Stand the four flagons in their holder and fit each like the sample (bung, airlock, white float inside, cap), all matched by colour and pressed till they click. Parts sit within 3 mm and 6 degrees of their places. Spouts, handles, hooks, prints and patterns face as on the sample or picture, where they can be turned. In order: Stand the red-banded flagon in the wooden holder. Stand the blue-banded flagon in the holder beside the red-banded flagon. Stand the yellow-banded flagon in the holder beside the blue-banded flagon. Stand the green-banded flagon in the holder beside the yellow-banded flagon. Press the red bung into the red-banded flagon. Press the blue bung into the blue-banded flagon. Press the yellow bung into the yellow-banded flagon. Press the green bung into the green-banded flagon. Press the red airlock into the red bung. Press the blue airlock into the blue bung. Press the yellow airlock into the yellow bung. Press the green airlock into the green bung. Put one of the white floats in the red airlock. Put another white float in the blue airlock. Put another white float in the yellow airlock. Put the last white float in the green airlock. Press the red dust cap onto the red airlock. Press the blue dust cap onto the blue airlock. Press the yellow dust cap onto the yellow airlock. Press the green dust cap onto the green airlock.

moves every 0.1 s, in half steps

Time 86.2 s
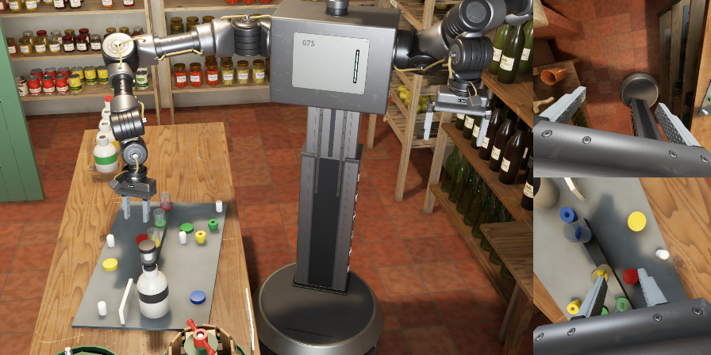C534 R405770586495599483403500526050e394666645 L610679548500600500403500524110e659599586

R537512392502478499500
R537514392502480499500
R537518392502482499500
R535524397502484499500
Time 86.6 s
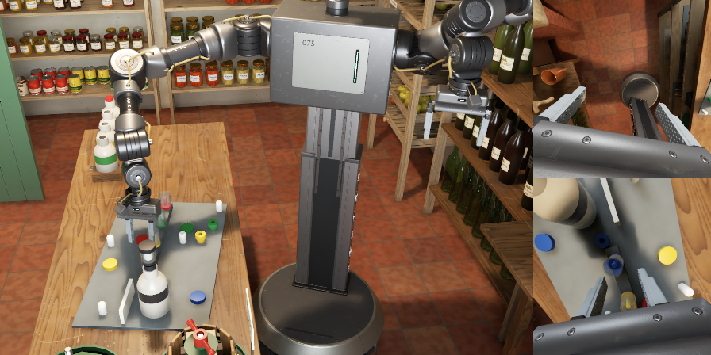C534 R412773563499599485401500511050e404670623 L610678548500600500403500524110e659599586

R527538420500488500500e559530421
R519548442498492501500e552532440
R511546463498494501500
R505536477
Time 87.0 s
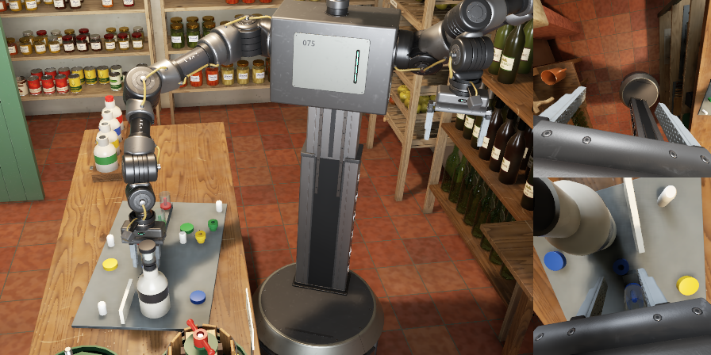C534 R417781550500599485400500505050e416676610 L610679548500600500403500524110e659599586

R503520491
R501506497
hold
hold
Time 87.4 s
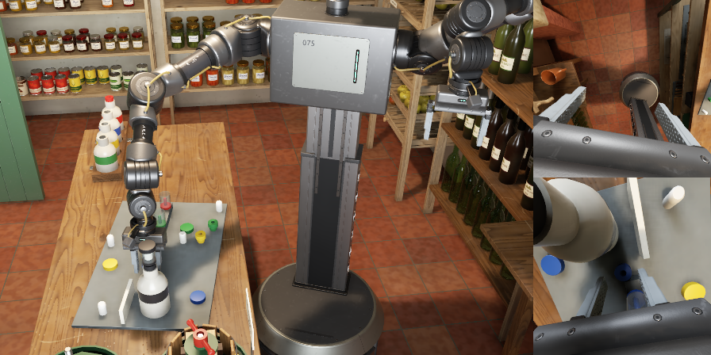C534 R417784548500599485400500504050e417679608 L610678548500600500403500524110e659599586

R500524500
R499546498
R502552499
R499536498
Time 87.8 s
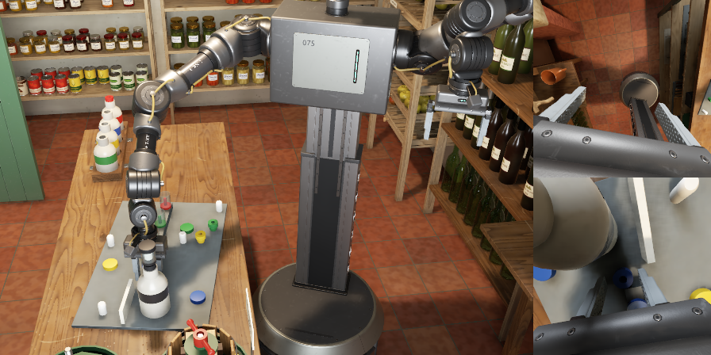C534 R417792548500599485400500504050e421684607 L610678548500600500403500524110e660599586

R500520500
R498506501501500502500
R501500502
R501498502500500500467
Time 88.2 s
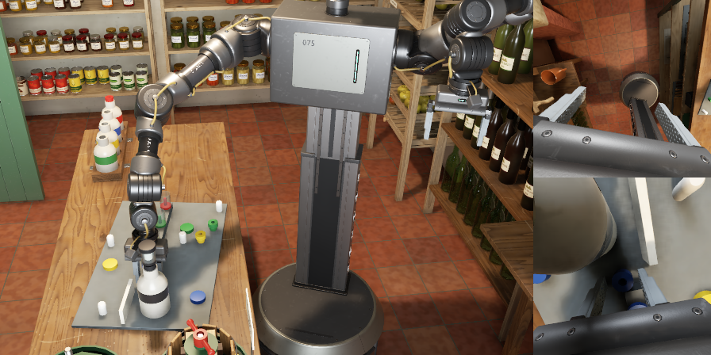C534 R417794548499599485400500504050e422686606 L610678549500600500403500524110e660599586

hold
hold
hold
R500500500
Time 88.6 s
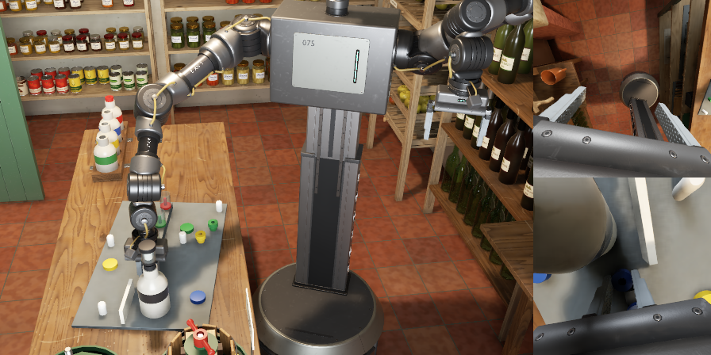C534 R417794548499599485400500504030e422686607 L610678548500600500403500524110e660599586

hold
hold
hold
R499476504
R497450509
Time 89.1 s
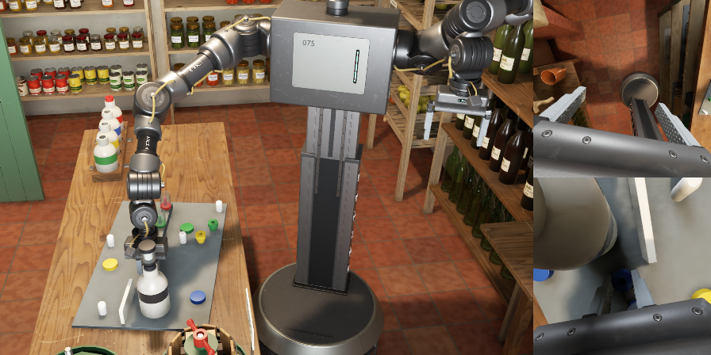C534 R417791548499599485400500504029e421685607 L610679548500600500403500524110e660599586

R493422517
R491408526500502500500e451428532
R488414535500504500500
R482432550502506499500
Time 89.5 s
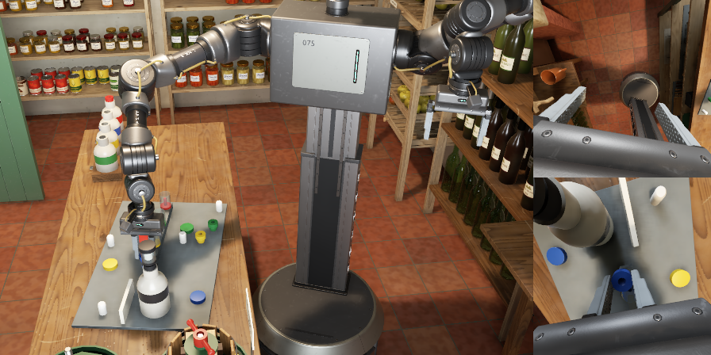C534 R416776553499599484400500505029e411672614 L610678548500600500403500524110e659599586

R473454574502508499500
R466470592502510499500
R462482604500512500500
R461484609500514500500e451482604
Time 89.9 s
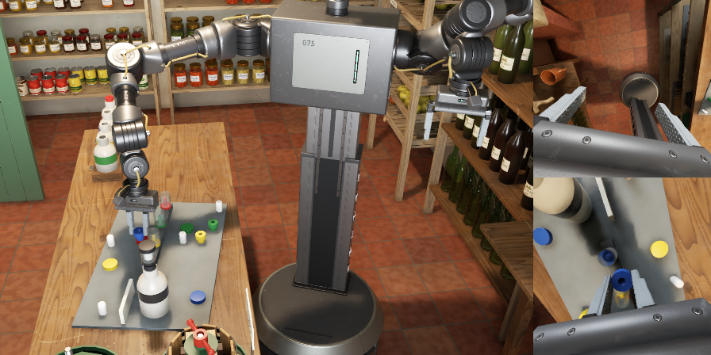C534 R408768573497599485401499513029e400667631 L610679548500600500403500524110e660599586

R461486611500516500500e458480601
R463486608502518499500e465486608
R465486608502518499500e472492605
R462484606500518500500
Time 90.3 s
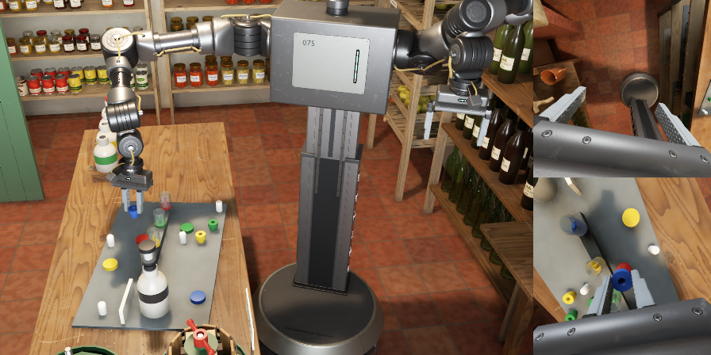C534 R401765595496599486403499526029e392664653 L610678548500600500403500524110e660599586

R461486609500520500500
R461486609500520500500
R461486609500520500500
R461486609500522500500
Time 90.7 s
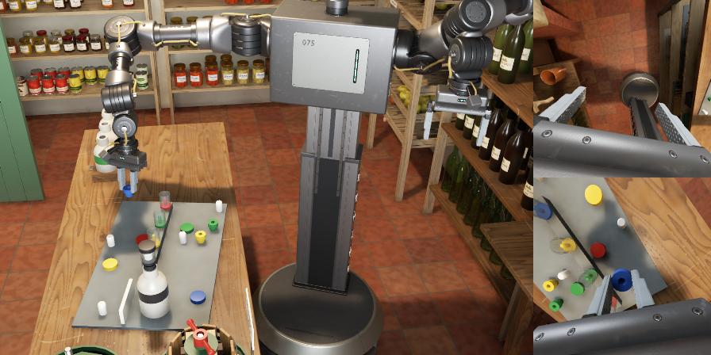C534 R392762618494599486408500539029e390663677 L610678549500600500403500524110e660599586

R462486606502522499500
R463486608502522499500
R463486608500522500500e530504614
R461486611500522500500e535508613
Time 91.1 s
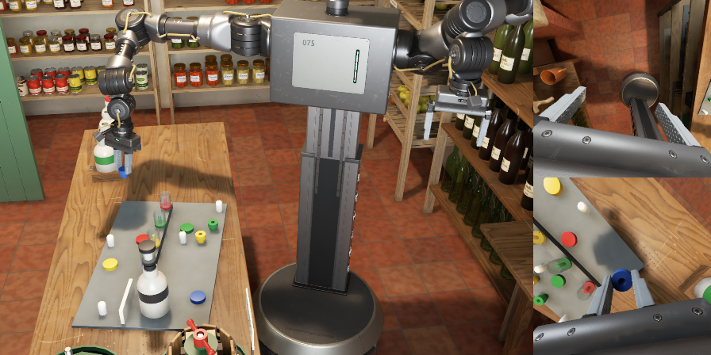C534 R386760637492599487414500552029e394663700 L610679548500600500403500524110e660599586

R463486608500524500500e540512601
R463486608500524500500
R462486606500522500500
R461486609500522500500
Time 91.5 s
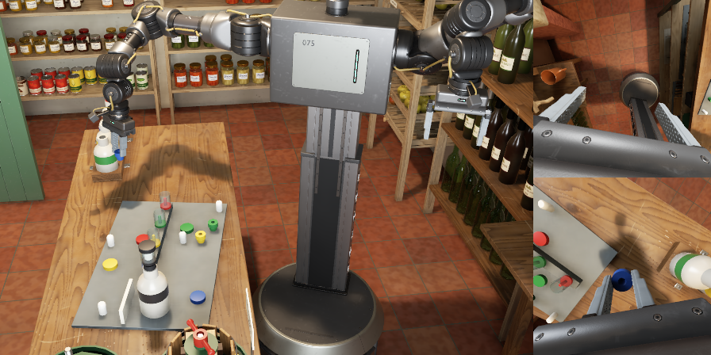C534 R377756662490599488425500566029e403664720 L610678549500600500403500524110e659599586

R461484609503522501500
R463484608503522501500e545496561
R461486609500522500500e545498557
R462486606500522500500e543494549
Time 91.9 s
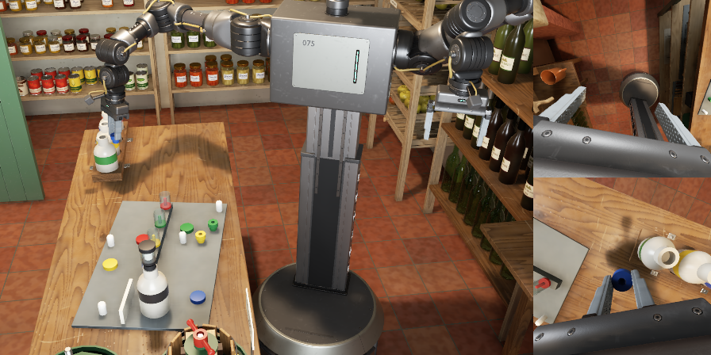C534 R370754682489599490435500576029e412663733 L610679548500600500403500524110e660599586

R463486608500520500500e535488539
R463486608501518502500e530490535
R461490609500518500500
R463490608502518499500
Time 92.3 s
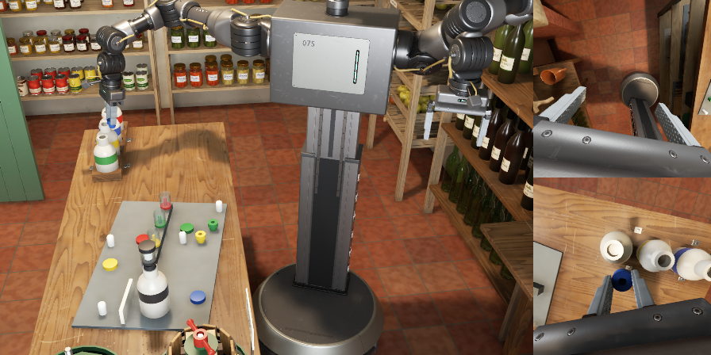C534 R361751707488599492447501585029e419661740 L610679549500600500403500524110e659599586

R462488606501518502500
R462490606501516502500
R461494609500516500500
R462498606502514499500
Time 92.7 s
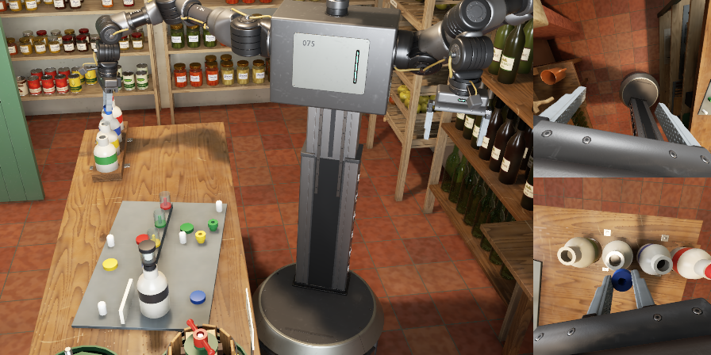C534 R354749729487599493457501590029e420659741 L610678549500600500403500524110e659599586

R467504594503512501500
R472512578501508502500
R479516555501506502500
R486518536
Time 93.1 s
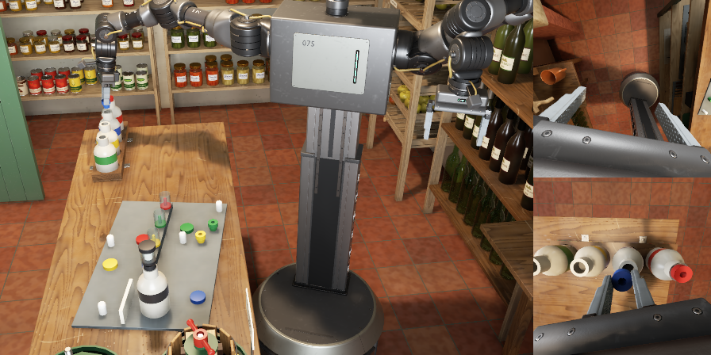C534 R348752744486599494462500593029e416661737 L610678549500600500403500524110e659599586

R493512519
hold
hold
hold
hold
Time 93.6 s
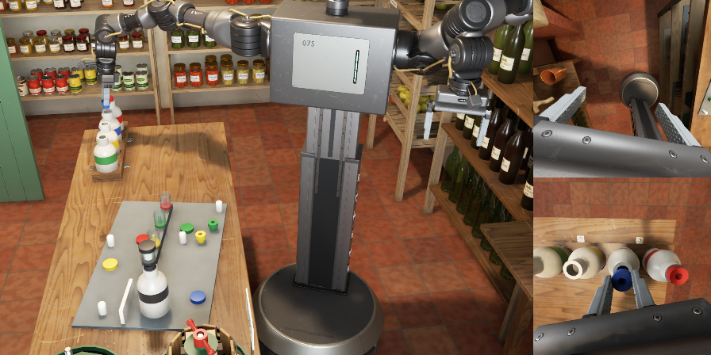C534 R348753745486599495462500593029e415662736 L610678548500600500403500524110e659599586

R499510498
R499522498
R499524498
R500520500
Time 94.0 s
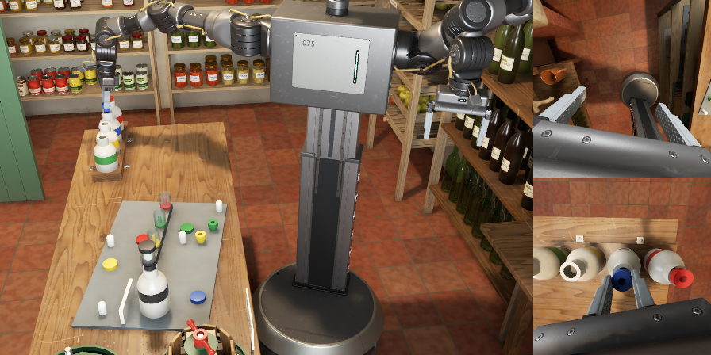C534 R348756745486599495462500593029e414664735 L610678548500600500403500524110e659599586

R500518500
R502520499
R502520499
R500524500499500498500
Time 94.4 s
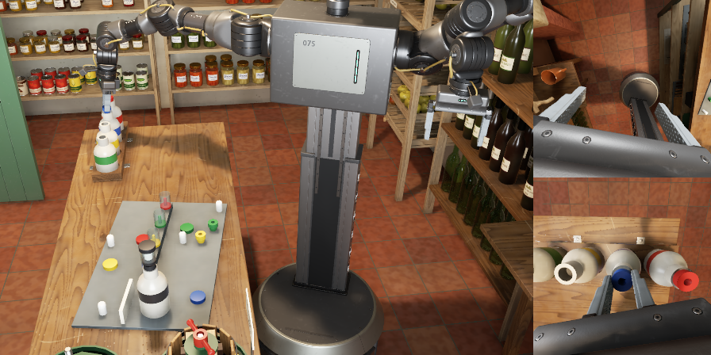C534 R348759745485599495463499593029e414667734 L610679548500600500403500524110e659599586

R500524500
R500528500
R500534500
R500534500
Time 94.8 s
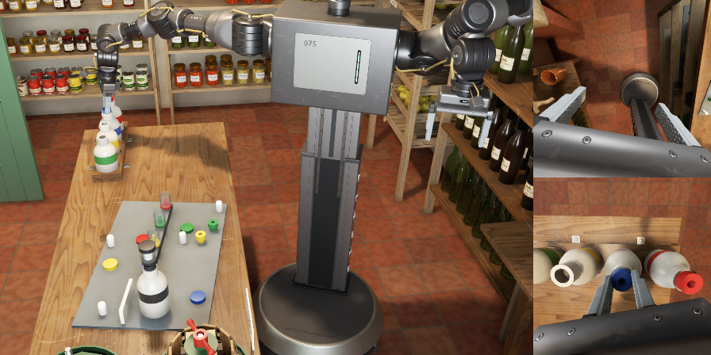C534 R348761745485599495462499593029e413669733 L611679548500600500403500524110e659599586

R501532497
hold
hold
R499528498
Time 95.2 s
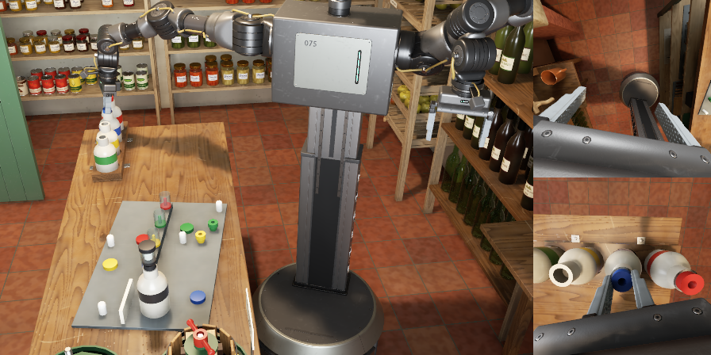C534 R348762745485599495462499593029e413669733 L611679548499600500403499524110e659599586

hold
R499520498
R499506498
R499498498499502496517
hold
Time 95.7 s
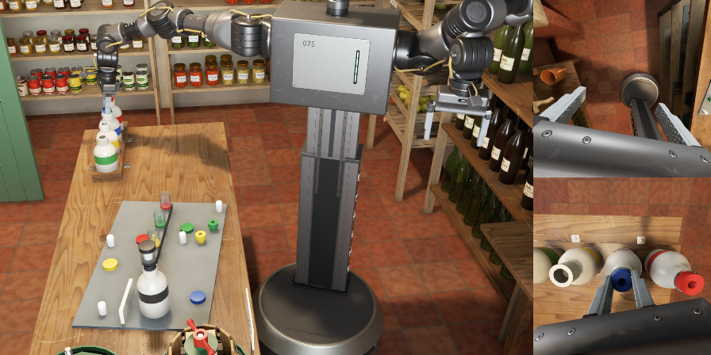C534 R348761745486599495463500593031e413668734 L610678549500600500403500524110e659599586

hold
hold
R505484496
R506466494
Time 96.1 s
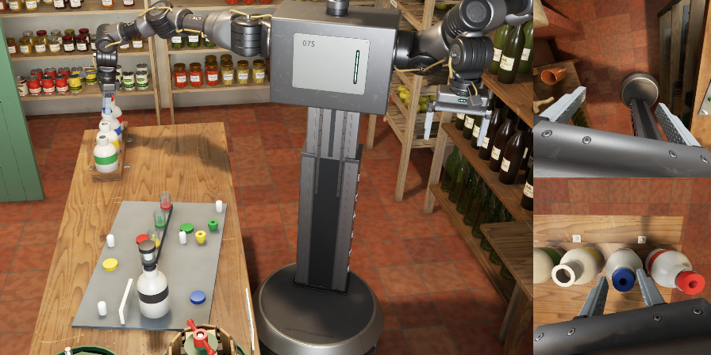C534 R348761745486599494463500593046e413667733 L610678548500600500403500524110e659599586

R517456476500498500500
R538456446500496500500
R555466422502494499500
R565484408501492497500
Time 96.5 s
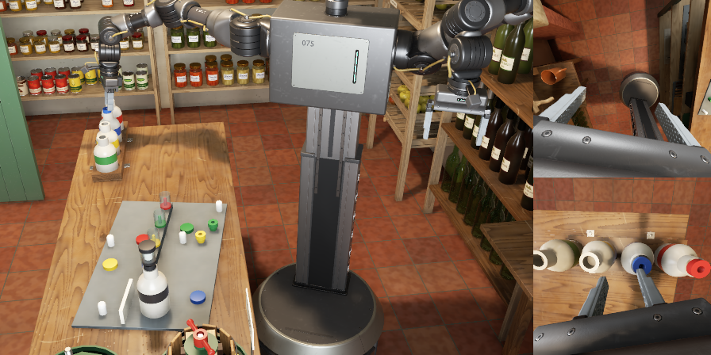C534 R354752735486599495461499592046e421660742 L610678549500600500403500524110e659599586

R567504401501492497504
R567518401499492496500
R564522402499490496500
R566524404501488496500
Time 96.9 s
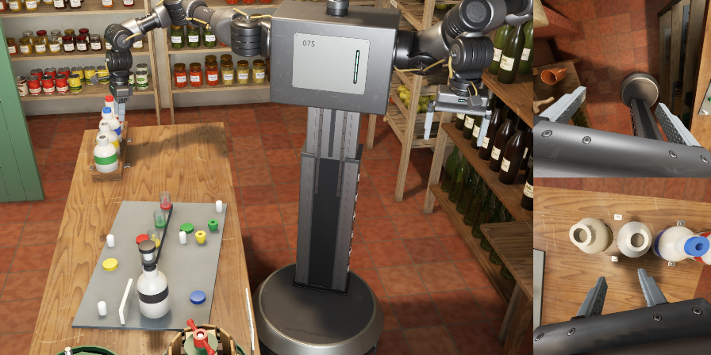C534 R368754716488599495455499590050e425662746 L610678548500600500403500524110e659599586

R567522401501488496500e491524490
R568520403501490496500
R568520403501488497500
R566520404501488497500
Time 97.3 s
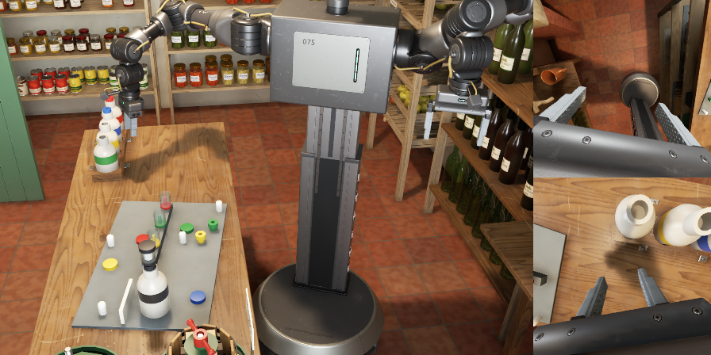C534 R382758696491599496448499586050e422666743 L610679548500600500403500524110e660598586

R566520404501488496500
R566520404501488496500e453518452
R565520406501486496500
R566520404501486496500
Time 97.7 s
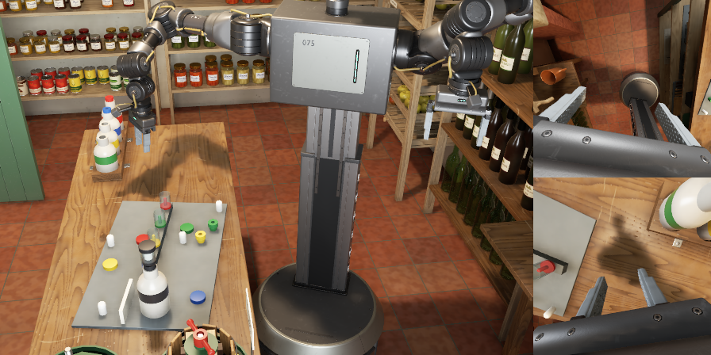C534 R395763676493600496441499581050e413669733 L610679549500600500403500524110e660599586

R566520404501488497500
R566518402501488497500
R564518404503488497500e426472358
R565518406503488495500e435470340
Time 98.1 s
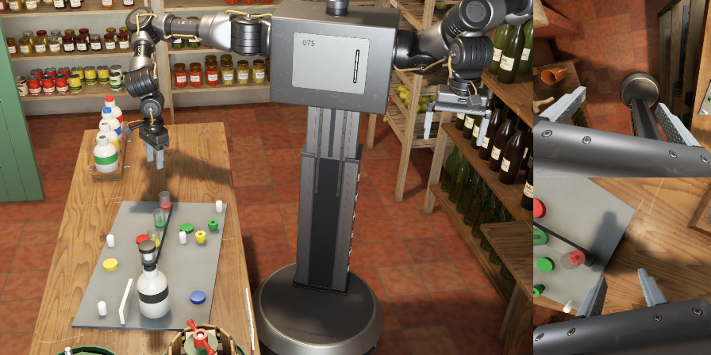C534 R408767656495600497434499575050e398666709 L610678549500600500403500524110e659599586

R569522405503486495500
R570522403501488496500
R568520403501488497500e485520345
R568518403501488497500e499528351
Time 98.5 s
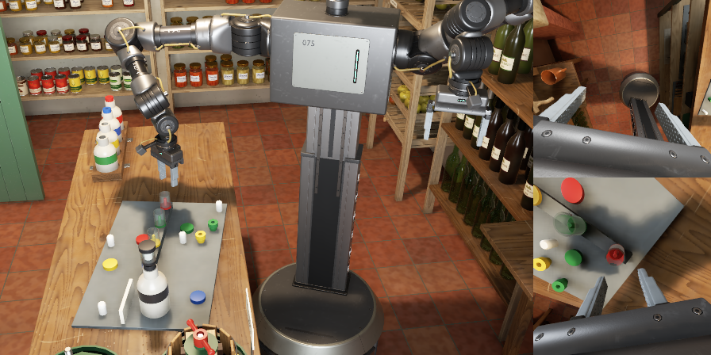C534 R422771636497600498428499569050e390666675 L610678548500600500403500524110e659599586

R567522406501490497500e511528356
R562526405501492497500e521524361
R563532407501492497500e533526366
R565532406501492497500
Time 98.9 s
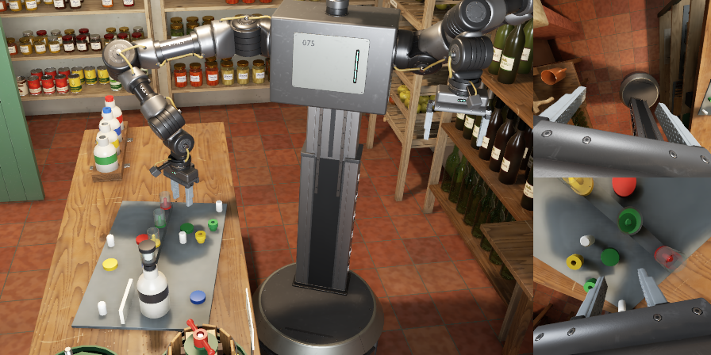C534 R436777617499600500423500564050e395672646 L610678548500600500403500524110e659599586

R560530412500492500500
R552526425500494500500e542536420
R542524441499496498500e537538444
R527522460e528530464
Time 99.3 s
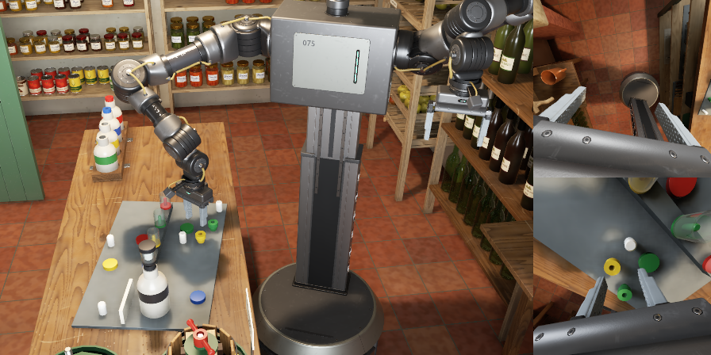C534 R446782602500600500421500561050e404679627 L610679548500600500403500524110e659599586

R514518477500498500500
R506508492
hold
hold
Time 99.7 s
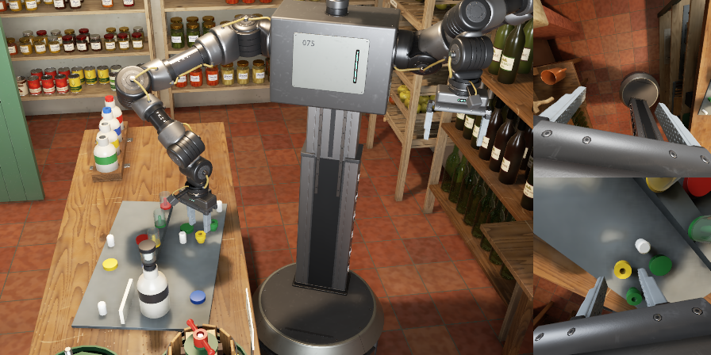C534 R449785598500600500420500560050e406681624 L610678548500600500403500524110e659599586

R498500501
R498504501
R499524503
R501544504
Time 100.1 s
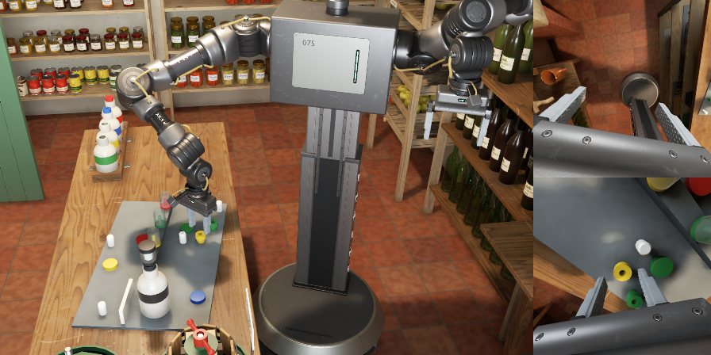C534 R449788598500600500420500560050e406682624 L610678548500600500403500524110e659599586

R501548504
R500536500
R500520500
hold
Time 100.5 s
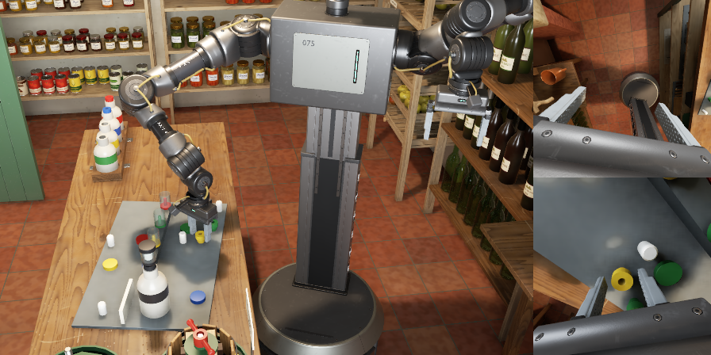C534 R449794598500600500420500560050e408687624 L610678548500600500403500524110e660599586

R500500500
R500498500500500500467
hold
hold
hold
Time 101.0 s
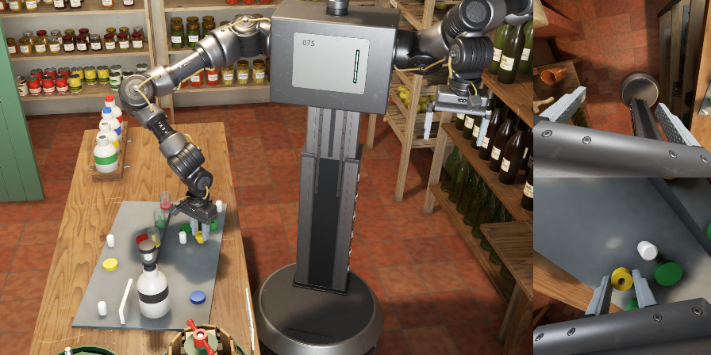C534 R449794598500600500420500560030e408687624 L610678548500600500403500524110e660599586

hold
R500500500
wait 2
R495480506
R488458514
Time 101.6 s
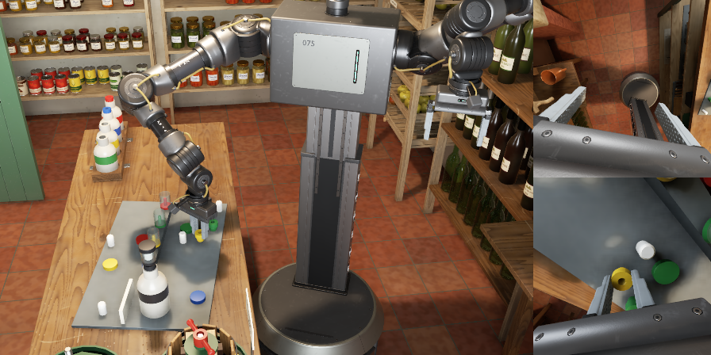C534 R448793599500600500420500560029e407686625 L610679548500600500403500524110e660599586

R470446537
R454446561e453456569
R442446575e447450590
R437446579e449450604
